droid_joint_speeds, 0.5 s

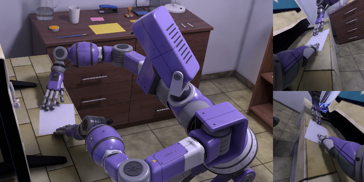R joints 54 82 -18 71 125 -78 -82, 455 -499 779, 5 7 -100, 50 86 9, 30, tips 56 104 75, 27 143 97, 4 154 101, -18 145 98. L joints 118 14 -91 104 -115 51 -146, 452 -169 783, -5 -11 -99, -43 90 -8, 30, tips 55 -104 75, 27 -143 97, 4 -154 101, -18 -145 97. Torso joints 253. Camera 781 931 1766, -39 -76 -53, -91 41 9

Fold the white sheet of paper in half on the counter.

[0.39, 1.00, -1.48, 0.92, 1.21, 0.98, -0.54, 0.70, 0.000, 0.000, 0.000, 0.000, 0.000, 0.000, 0.001, -0.002, 0.001, 0.000, 0.000, 0.000, 0.03, 0.00, -0.03, 0.05, -0.03, -0.01, 0.07, 0.70, 0.000, 0.000, 0.000, 0.000, 0.000, 0.000, 0.002, -0.002, -0.002, 0.000, 0.000, 0.000, -0.002]
